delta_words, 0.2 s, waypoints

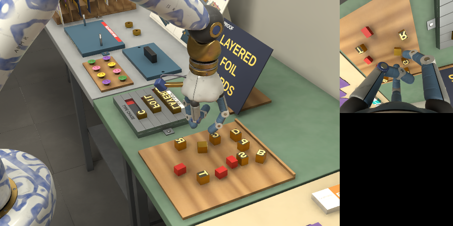R 43 621 889, -5 100 0, 46 2 89, 36, tips 0 28 103, 21 12 147, -21 12 147. Base. Camera 689, -2 54 84, 100 4 0

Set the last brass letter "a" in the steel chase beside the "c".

R right 7 down 4 near 2 tipaway 3 ccw 30 tipleft 7 close 1t500500500i500500500m500500500 B500499500
